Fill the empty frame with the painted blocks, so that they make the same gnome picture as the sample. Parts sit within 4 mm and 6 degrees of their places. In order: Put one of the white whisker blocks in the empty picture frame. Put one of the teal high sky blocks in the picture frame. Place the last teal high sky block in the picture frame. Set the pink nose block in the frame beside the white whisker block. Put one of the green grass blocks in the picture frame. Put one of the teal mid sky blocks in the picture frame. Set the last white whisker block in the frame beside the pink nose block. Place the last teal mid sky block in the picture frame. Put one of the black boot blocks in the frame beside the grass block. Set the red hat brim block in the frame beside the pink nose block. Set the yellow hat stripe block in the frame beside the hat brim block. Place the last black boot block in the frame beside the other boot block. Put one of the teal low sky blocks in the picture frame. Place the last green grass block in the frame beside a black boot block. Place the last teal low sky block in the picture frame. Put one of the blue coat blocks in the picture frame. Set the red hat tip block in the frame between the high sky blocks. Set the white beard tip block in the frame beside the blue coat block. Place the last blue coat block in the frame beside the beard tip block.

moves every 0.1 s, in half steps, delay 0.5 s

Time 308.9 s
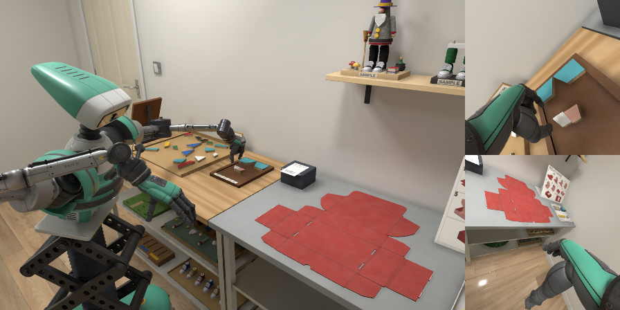C523 R455624444499600500600501495096t515488623i521606624m504606625r487607622l472604602e358578400 L498662640487599510437500422023t515480624i515427625m507457574r490459566l479461559e405620643

L441502626497484495500
L443504626496486493500
L443506626498486492500
L442508624498484492500
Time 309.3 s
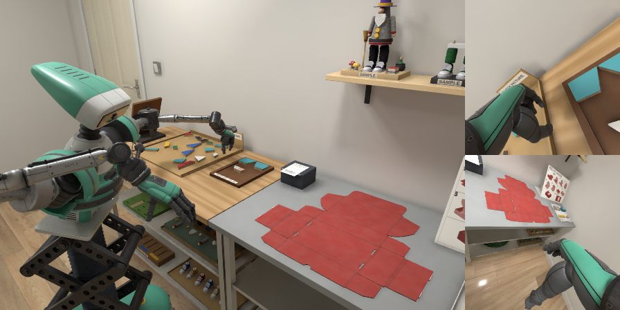C523 R455624444499600500600501495096t515488623i521606624m504606625r487607622l472604602e358578400 L488661661490599506445499417023t515480624i515427625m507457574r490459566l479461559e394612647

L443512617499484494500
L449514607499488494500
L462514580498492496500
L475512553499494498500
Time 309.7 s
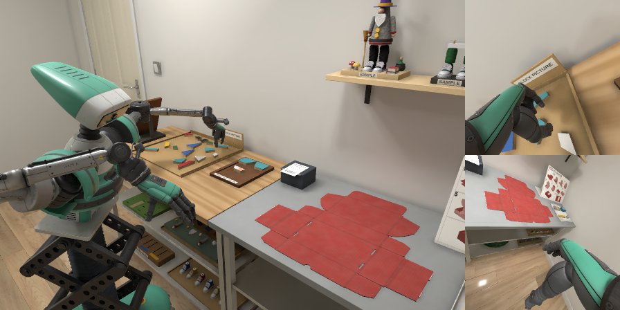C523 R455623444499600500600501495096t515488623i521606624m504606625r487607622l472604602e358578400 L477662686494600502454499411023t515480624i515427625m507457574r490459566l479461559e384603649

L489506523
hold
hold
L500510500503498501500
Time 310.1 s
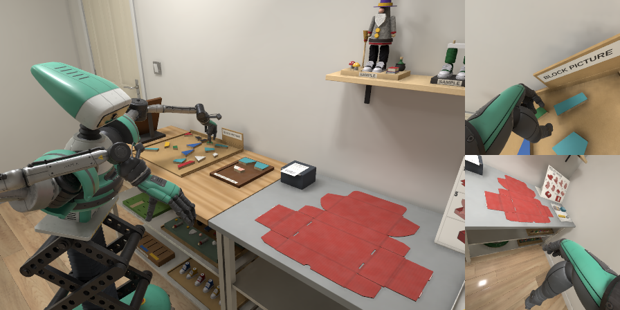C523 R455623444499600500600501495096t515488623i521606624m504606625r487607622l472604602e358578400 L466664710499600500463500407023t515480624i515427625m507457574r490459566l479461559e383602649

L500522500
L502528499
L500522500
L499516498
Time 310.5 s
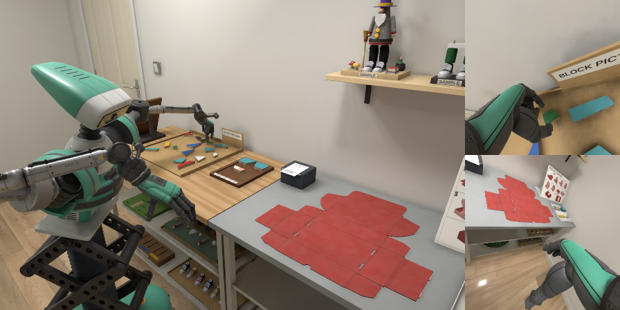C523 R455623444499600500600501495096t515488623i521606624m504606625r487607622l472604602e358578400 L463665717500600499465499406023t515480624i515427625m507457574r490459566l479461559e384603649

L499508498
hold
L500500500
hold
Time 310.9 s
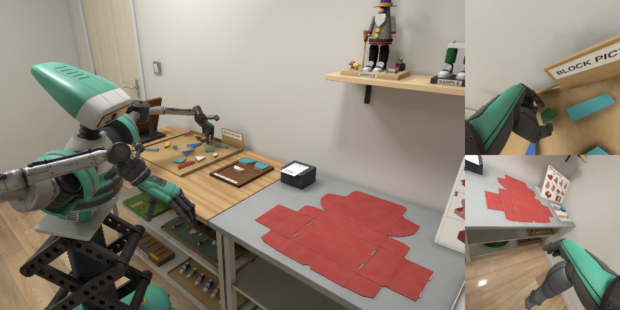C523 R455624444499600500600501495096t515488623i521606624m504606625r487607622l472604602e358578400 L463669717500600500466500406023t515480624i515427625m507457574r490459566l479461559e385605649

hold
Lt500495500i500505500
Lt500489500i500511500
Lt500489500i500511500
Lt500498500i500503500m500500499
Lt501495498i501506498m500500498r500500498l500500499
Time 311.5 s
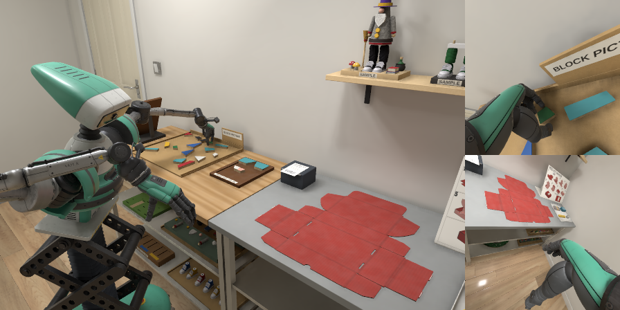C523 R455623444499600500600501495096t515488623i521606624m504606625r487607622l472604602e358578400 L463671717500600500466500406023t515480624i515427625m507457574r490459566l479461559e385605649

Lt501490497i502510497m500500497r500500497l500500497
L500490500m500500497
L500474500t501489497i501510497m500500497r500500497l501500497
L504466489502510499500m500500497r500500497
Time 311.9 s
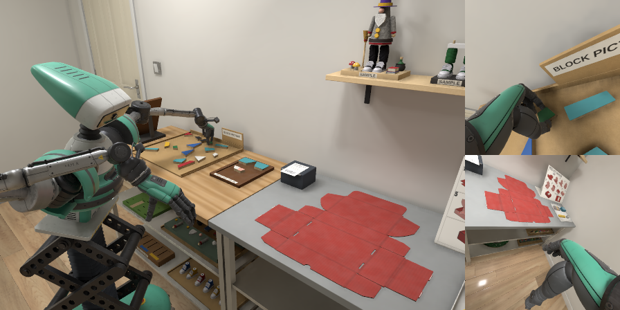C523 R455623444499600500600501495096t515488623i521606624m504606625r487607622l472604602e358578400 L463671717500600500466500406013t515473625i515434626m507457574r490459566l479461559e385605649

L510472470500528500500t501489498m500500497l501499498e473482500
L517482449500546500500m500500497r500500497l500499498
L523486435498560501500
L524492427498566501500m500500497r500499497l500500498
L526490424498568501500
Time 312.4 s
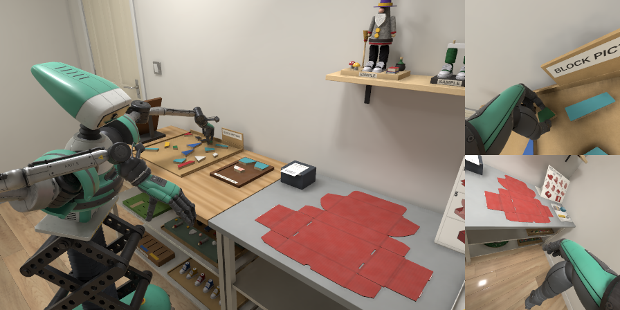C523 R455623444499600500600501495096t515488623i521606624m504606625r487607622l472604602e358578400 L463669717500600500466500406011t515472624i516435625m507457571r490459563l479461556e384604649

L528490423498570501500m500500497r500499498l500499498
L528492423498570501500
L525494422498570501500
L527494421498570501500m500499499r499499499l500499499
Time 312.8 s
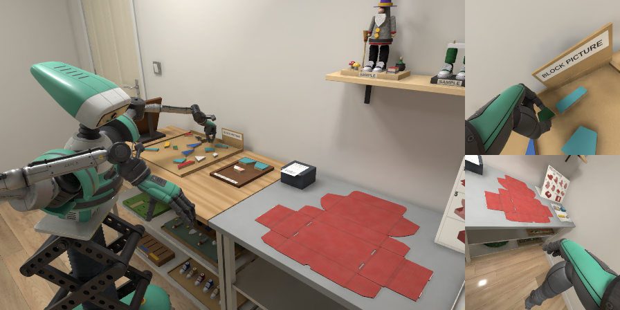C523 R455623444499600500600501495096t515488623i521606624m504606625r487607622l472604602e358578400 L466665708500600501442501419011t515472624i515435625m507457567r490459559l479460554e379600648

L527496421498570501500
L529496420497568499500
L527498421497568499500
L527498421498568501500
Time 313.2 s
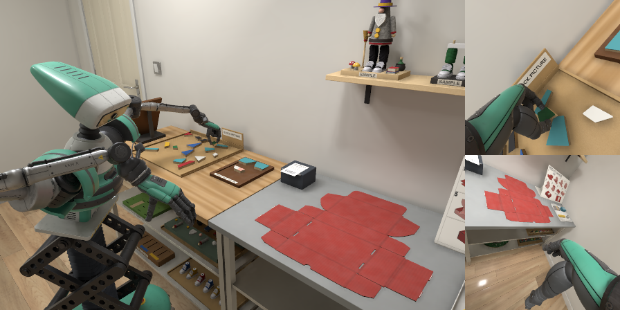C523 R455624444499600500600501495096t515488623i521606624m504606625r487607622l472604602e358578400 L471663693499600501411500455011t515472624i515435625m507457564r490458557l478459552e375597648

L527498421498570501500
L528498418498570501500
L528498418498568501500
L526500419499568503500
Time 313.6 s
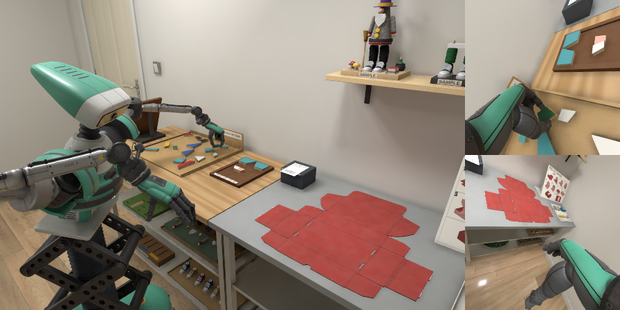C523 R455623444499600500600501495096t515488623i521606624m504606625r487607622l472604602e358578400 L477662675500600501400500507011t515472624i515435625m507456563r490458556l478458551e377601649

L526500419499568503500
L526500419498568501500
L528500418498568501500
L528500418498568501500
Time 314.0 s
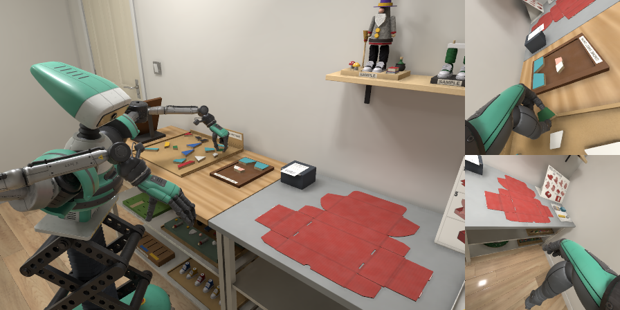C523 R455623444499600500600501495096t515488623i521606624m504606625r487607622l472604602e358578400 L482662661501600501412500547011t515472624i515435625m507456563r490458556l478458551e384605649

L528502418501568502500
L527504417501568502500e583516460
L527504417498568501500
L527502417498568501500
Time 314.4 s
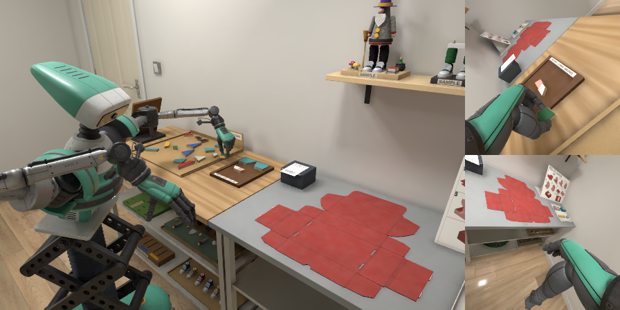C523 R455623444499600500600501495096t515488623i521606624m504606625r487607622l472604602e358578400 L488662643501600501449499586011t515472624i515435625m507456563r490458556l478458551e400613645

L529504416500568500500
L528508414501568502500
L526508415501566502500
L525510418500564500500
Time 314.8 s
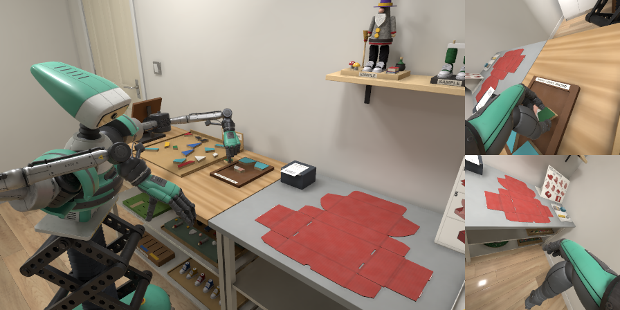C523 R455623444499600500600501495096t515488623i521606624m504606625r487607622l472604602e358578400 L493662628501600501488499599011t515472624i515435625m507456563r490458556l478458551e412617640

L523510430500554500500t500489497m500499500r500499500
L517508449500538500500
L508504471500520500500
L504502489500508500500
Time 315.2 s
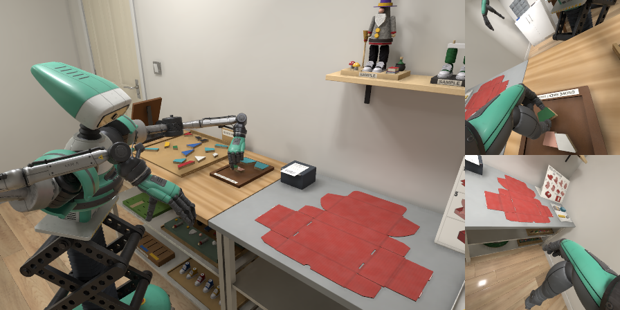C523 R455623444499600500600501495096t515488623i521606624m504606625r487607622l472604602e358578400 L499663612501600501535499593011t515472624i515435625m507456563r490458556l478458551e429619628

hold
hold
hold
L499500503
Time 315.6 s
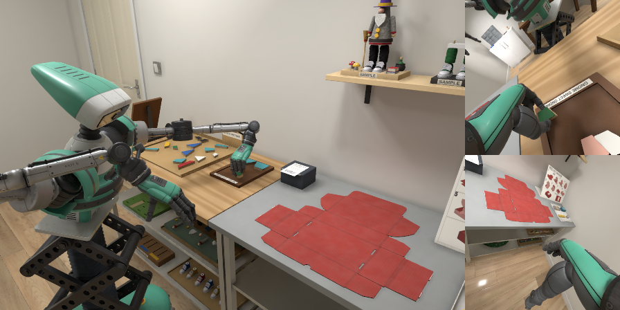C523 R455624444499600500600501495096t515488623i521606624m504606625r487607622l472604602e358578400 L503665597501600501569499573012t515471624i515435625m507455563r490457556l478458551e442618612

L496504506499498498500
L496506509497496499500
L496508509
L498506505
L501508502
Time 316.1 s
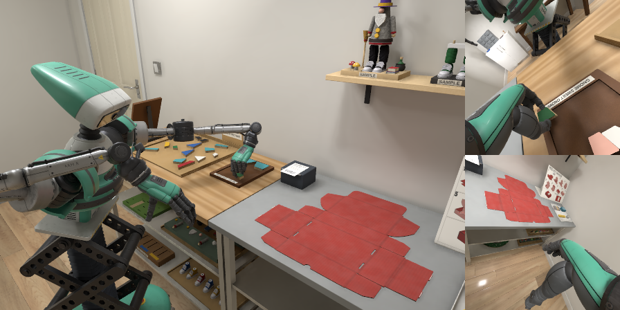C523 R455624444499600500600501495096t515488623i521606624m504606625r487607622l472604602e358578400 L504666596501600501570499571012t515471624i515435625m507455563r490457556l478458551e442618611

L500508500
L499510498
L500508500
L499506498
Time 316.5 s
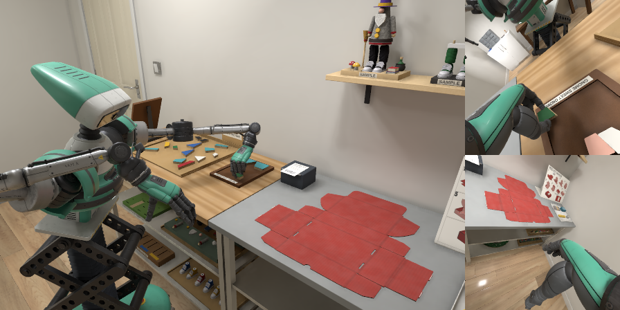C523 R455623444499600500600501495096t515488623i521606624m504606625r487607622l472604602e358578400 L503667597501600499569500572012t515471624i515435625m507455563r490457556l478458551e441619612

L500504496
hold
hold
hold
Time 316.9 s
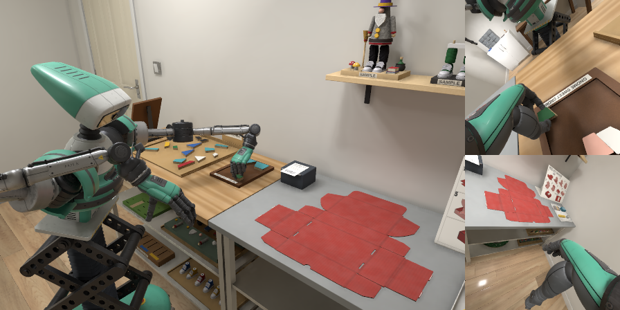C523 R455624444499600500600501495096t515488623i521606624m504606625r487607622l472604602e358578400 L503669598501600499569500573012t515471624i515435625m507455563r490457556l478458551e441620612

Lt500492498i501508498
Lt500497499i500503499
Lt500501500i500499500
L500498500t500501500i500499500
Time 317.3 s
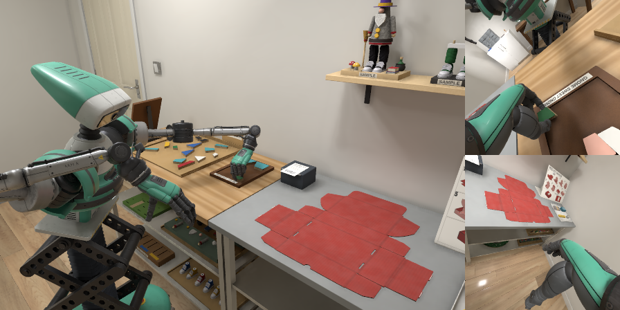C523 R455623444499600500600501495096t515488623i521606624m504606625r487607622l472604602e358578400 L503670597501600499569500572012t514472624i515435625m507455563r490457556l478458551e441620612

Lt500502500i500498500
Lt500502500i500498500
Lt500503500i500498500
Lm500501504r500501502l500501501
Lt501502500i500499500m500502507r500502506l501502505
Li500499500m500502508r500501504l500502504
Lm499500503r500503504l501502504
Lm499500502r500502504l500501504
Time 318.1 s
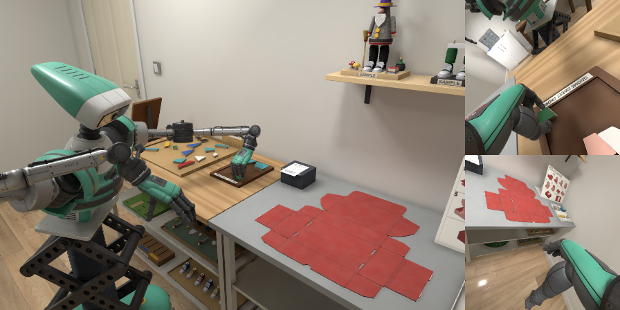C523 R455624444499600500600501495096t515488623i521606624m504606625r487607622l472604602e358578400 L503669597501600499569500572016t514474624i515432625m507455563r490457556l478458551e441620612

Lm500500502
Lm500500503
L498488501t500506500i500494500r500499502l501500502
L500468500t500510500i500490500m500500502e496480506
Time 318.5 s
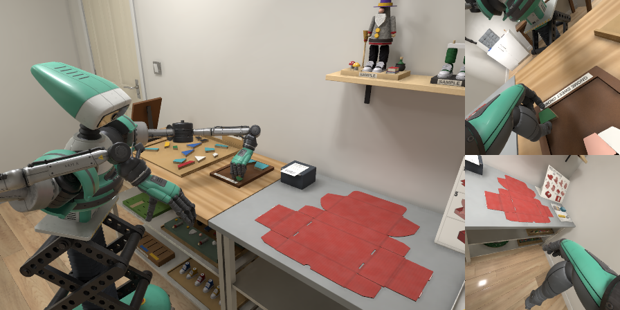C523 R455624444499600500600501495096t515488623i521606624m504606625r487607622l472604602e358578400 L503669597501600499569500572018t515476624i515430625m507457570r490459561l478460555e441620612

L488458508500496500500
L467464523500492500500m500500501
L437478548500484500500
L412482569500478500500
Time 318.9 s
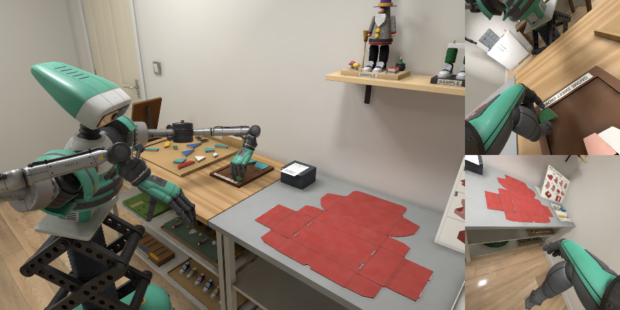C523 R455624444499600500600501495096t515488623i521606624m504606625r487607622l472604602e358578400 L503669597501600499569500572018t515477624i515429625m506457572r490461565l478461558e441620612

L392486584500474500500
L384488586498472501500
L382492587498470501500
L384496586499472503500
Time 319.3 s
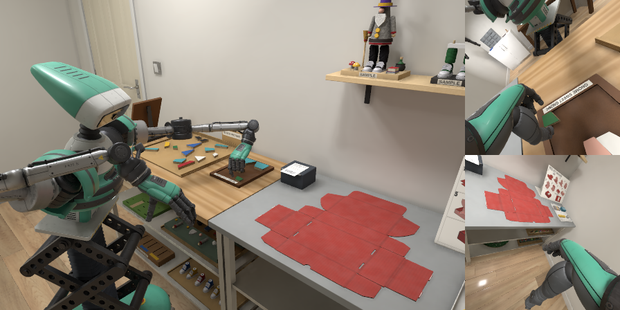C523 R455624444499600500600501495096t515488623i521606624m504606625r487607622l472604602e358578400 L501663599501600500567499574032t515486624i515420625m506457574r490460566l479461560e438618617

L383500588499472503500
L385504587499472503500
L383506588500472500500e378438515
L384508586500474500500e386444502
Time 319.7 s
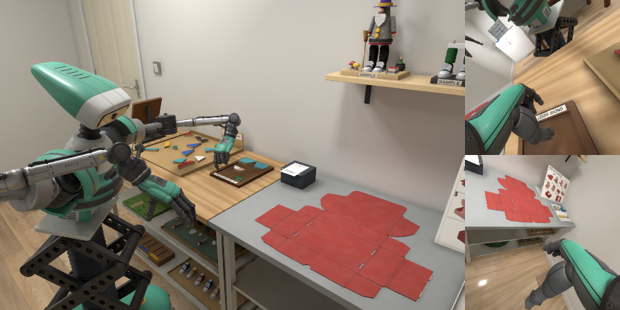C523 R455623444499600500600501495096t515488623i521606624m504606625r487607622l472604602e358578400 L478660616502600500552499586033t515486624i515420625m506457574r490460566l479461560e408616642

L386510585498474501500
L392516579499476503500
L410516566501482502500
L438514545501488502500
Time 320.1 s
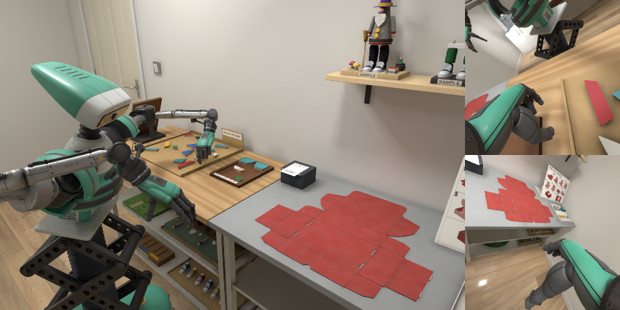C523 R455623444499600500600501495096t515488623i521606624m504606625r487607622l472604602e358578400 L455661633501600500534499594033t515486624i515420625m506457574r490460566l479461560e382604649

L466508526
L488504511501496502500
hold
L500500500500500500500
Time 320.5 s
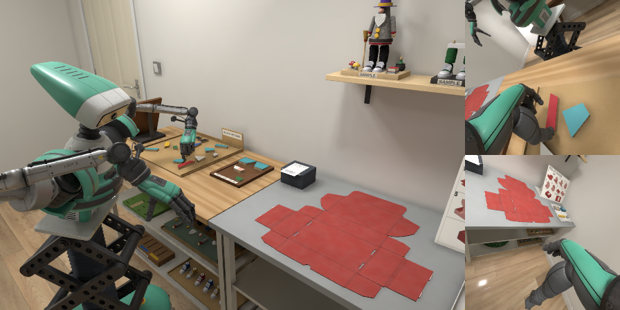C523 R455623444499600500600501495096t515488623i521606624m504606625r487607622l472604602e358578400 L435663647501600500519500598033t515486624i515420625m506457574r490460566l479461560e367597647

hold
hold
L500512500
L500526500
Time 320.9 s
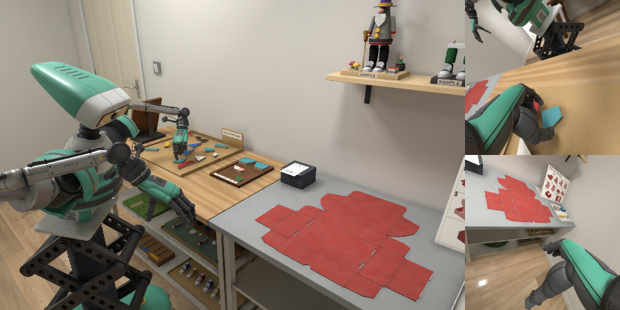C523 R455624444499600500600501495096t515488623i521606624m504606625r487607622l472604602e358578400 L426665654500600500512500599033t515486624i515420625m506457574r490460566l479461560e362594646

L500530500501502502500
L500524500
L500514500
L500508500
